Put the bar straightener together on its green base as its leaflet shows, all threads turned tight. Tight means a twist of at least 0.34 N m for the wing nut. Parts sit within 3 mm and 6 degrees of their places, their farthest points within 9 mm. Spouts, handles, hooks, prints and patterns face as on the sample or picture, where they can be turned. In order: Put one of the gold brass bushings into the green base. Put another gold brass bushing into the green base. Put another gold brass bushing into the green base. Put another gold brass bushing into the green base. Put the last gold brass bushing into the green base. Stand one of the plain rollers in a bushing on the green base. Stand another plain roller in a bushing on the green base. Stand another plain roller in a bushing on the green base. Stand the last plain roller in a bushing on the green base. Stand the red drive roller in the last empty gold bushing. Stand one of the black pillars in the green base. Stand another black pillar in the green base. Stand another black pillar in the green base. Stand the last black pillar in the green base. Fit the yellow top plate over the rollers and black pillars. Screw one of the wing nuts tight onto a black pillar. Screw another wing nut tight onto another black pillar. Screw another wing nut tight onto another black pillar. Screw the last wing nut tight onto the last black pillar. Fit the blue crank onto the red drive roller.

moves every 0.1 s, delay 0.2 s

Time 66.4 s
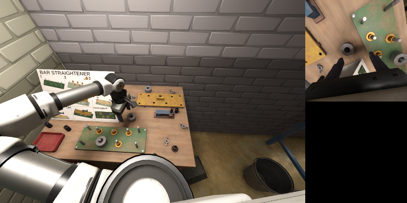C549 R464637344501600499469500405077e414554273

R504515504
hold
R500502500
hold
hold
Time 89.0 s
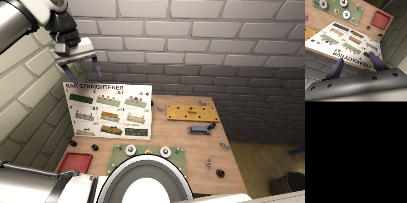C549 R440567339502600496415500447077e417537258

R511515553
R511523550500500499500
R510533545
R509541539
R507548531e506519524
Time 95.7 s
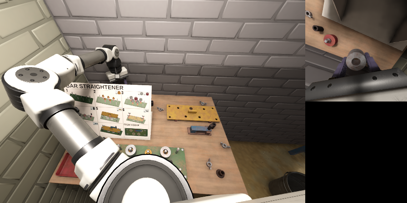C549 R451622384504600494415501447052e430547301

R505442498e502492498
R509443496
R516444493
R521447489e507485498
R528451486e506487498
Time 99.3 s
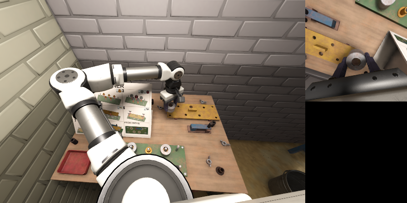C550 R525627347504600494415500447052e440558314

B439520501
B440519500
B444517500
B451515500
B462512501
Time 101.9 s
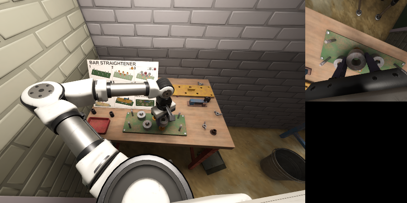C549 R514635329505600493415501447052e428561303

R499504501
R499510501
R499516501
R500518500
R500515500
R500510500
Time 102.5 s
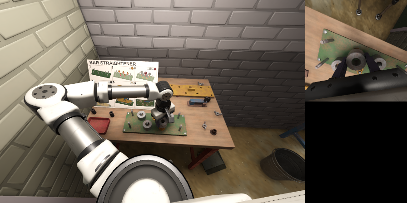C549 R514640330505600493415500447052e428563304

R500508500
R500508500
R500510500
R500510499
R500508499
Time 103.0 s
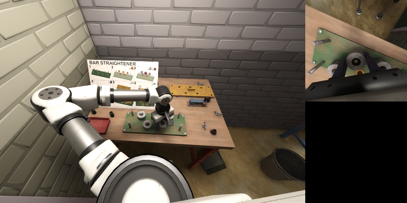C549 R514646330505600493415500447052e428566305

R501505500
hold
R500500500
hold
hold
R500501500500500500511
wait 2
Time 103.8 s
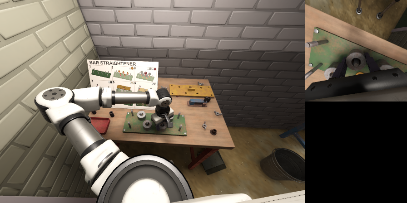C549 R514649330505600494415501447052e428568306

hold
hold
R500500500
R500496500
R500489500
R500478501
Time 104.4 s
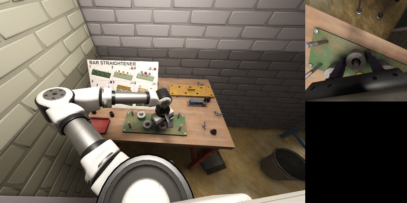C549 R514649330505600493415500447063e429568306

R501467503
R505464512500500500514
R512469526501500501500
R519478540
R523485549502500501500
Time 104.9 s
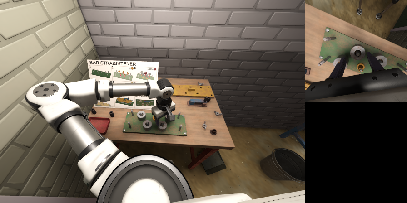C549 R515636333505600494415501447063e429562305

R524491551
R524495550502500501500
R520498542
R514500530
R507500517501500500500
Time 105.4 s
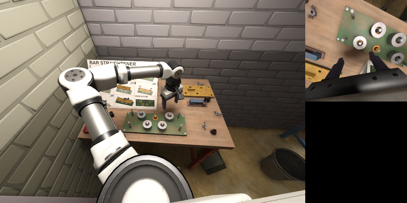C549 R527630357503600496415500447077e443560318

R503500507
hold
hold
hold
B504499500
B514497500
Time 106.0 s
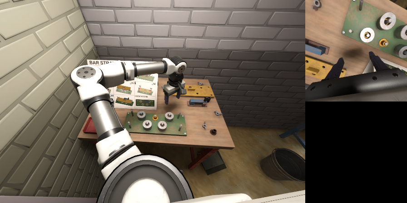C549 R530630363503600496415500447077e449561323

B529494500
B544492500
B554490500
B560489500
B561489500
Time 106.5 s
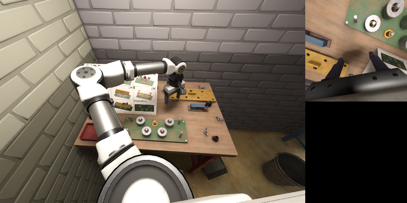C549 R530629363503600497415501447077e449561320

B557489501
B548491501
B535493500
B520496500
hold
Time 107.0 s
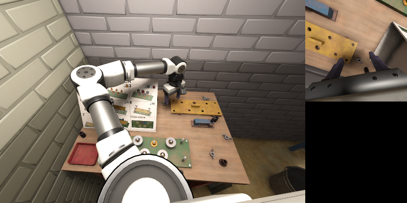C549 R530630363503600496415500447077e449560320

hold
hold
hold
hold
hold
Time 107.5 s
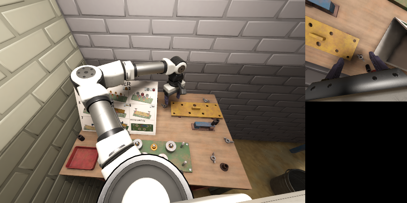C549 R530629363503600497415501447077e449561323

hold
R500493500
R500485500
R500470500
R500458500
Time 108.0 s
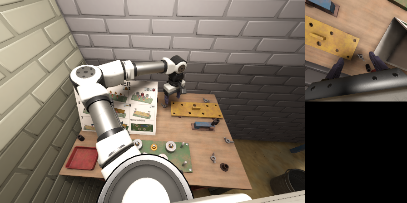C549 R530628363503600497415501447077e449560322

R500449500
R500446500
R499445500501500501500
R499445501
R496451503
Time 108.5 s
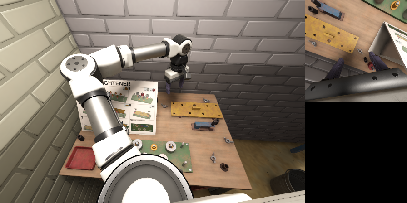C549 R530602363503600497415501447077e450547319

R491459507
R478469516
R467478524
R458487530501500501500
R456495533
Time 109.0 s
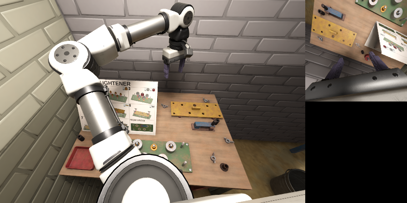C549 R521582369502600497415501447077e450541316

R456505533
R458515531
R463529526
R470539521501500501500
R478548516
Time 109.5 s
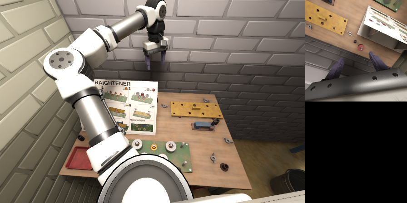C549 R502585383502600498415501447077e447544315

R485551512
R490554508501500500500
R492555506
R495553504
R498547502501500500500
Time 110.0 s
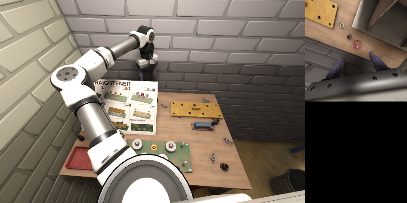C549 R493610390501600499415500447077e442556316

R500535501
R499523500
R500511500
hold
hold
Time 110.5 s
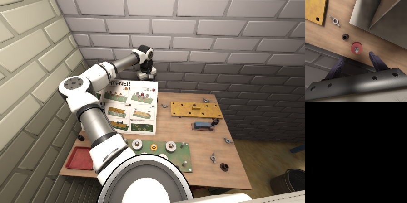C549 R491629391501600500415501447077e440567317

hold
Re502488500
Re505472499
Re509462499
R500500499e512461499
R499500499e515461499
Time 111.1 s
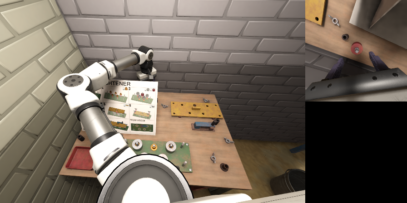C549 R492629391501600500415501447077e442558317

Re518462499
Re520466500
Re522469500
Re523471500
R499500500e518479500
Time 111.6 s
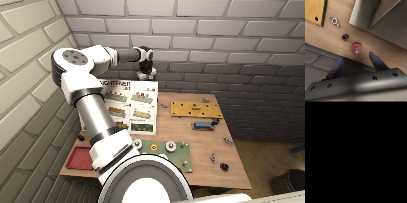C549 R492629391501600500415501447077e449543316

hold
hold
R500500500
hold
hold
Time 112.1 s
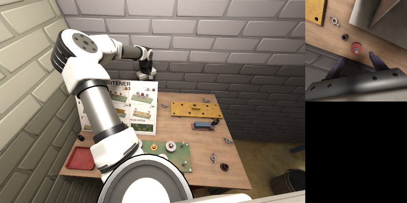C549 R491629391501600500415501448077e456534316

R500506500e497507502
R500514500e493514504
R500528500e487529508
R500540501500500501500e483542510
R500545500e487543510
R500542500500500500500e495530508
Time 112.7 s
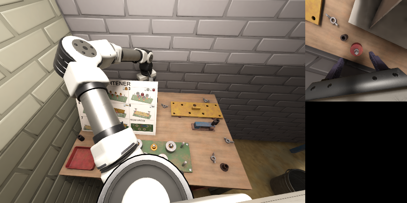C549 R491634391501600500415501448077e453540317

R500531500e500518506
R500521500
R500511500
R500504500
hold
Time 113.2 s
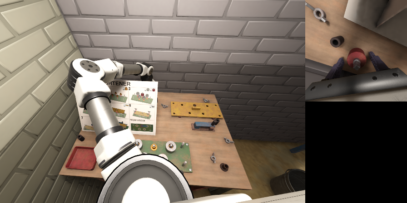C549 R491654391500600500415500448077e450555322

R500500500500500500460
R500500500500500500460
R500500500500500500460
hold
R500500500500500500460
R500500500500500500460
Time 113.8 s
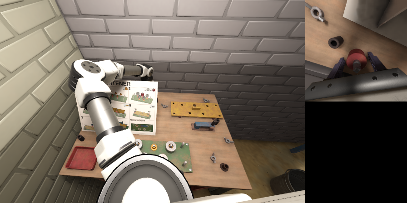C549 R491654391500600500415500447055e450555322

R500500500500500500490
R500500500500500500490
R500500500500500500490
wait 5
R500493500
R500483500
R500467501
R500452500e493485490
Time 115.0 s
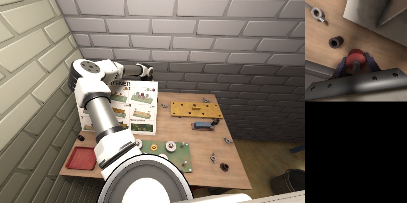C549 R491653391500600500415500448052e450555321

R500444500e491485488
R499442500e491488489
R500441500e492491491
R500441500e493494492
R500441498500499500500e494498494
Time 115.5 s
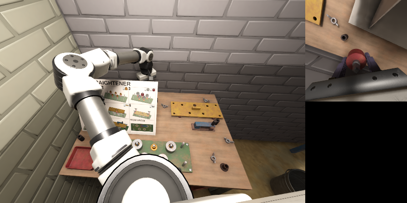C549 R491628391501600500415500448052e446548316

R501442496e494500495
R500442493500498500500e497493494
R500443490e500484492
R501443486e499486492
R500445482500499500500e498485490
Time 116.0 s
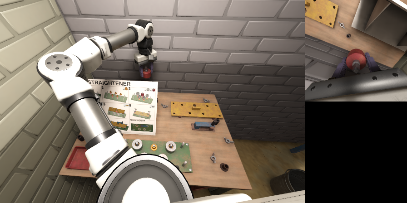C549 R491598389501600500416501446052e443545313

R500449475500498500500
R500453467
R500461458499498501500
R500472452e481495476
R500485447e475504474
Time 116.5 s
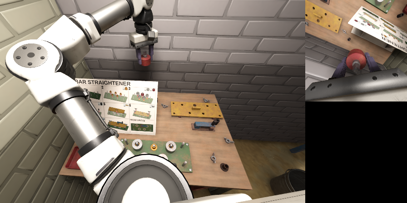C549 R491572376501600500417501444052e441536306

R499497444500499499500e473504469
R500509443499498499500
R500519445499498500500
R500532453
R500541461499499499500
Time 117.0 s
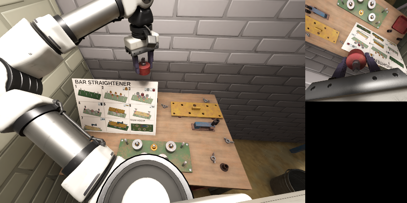C549 R491569349500600500419500442052e430535291

R501549470499498499500
R500553478e486520487
R500553486e489520493
R500549492e492518497
R501536496e494514500
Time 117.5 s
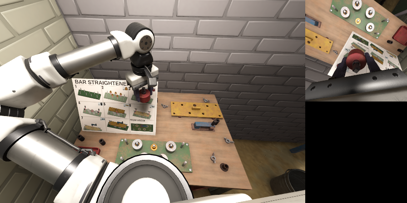C549 R491592333500600500420500440052e420543280

R500523498500499500500
R501510500
R500503500
hold
hold
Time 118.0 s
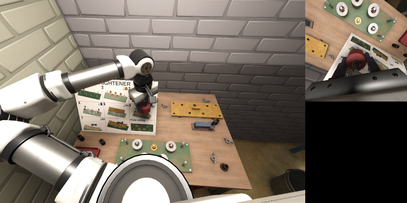C549 R491606331500600499421500439052e417550280

hold
B499500500
B491496500
B478488500
B464480500
B455475500
B452474500
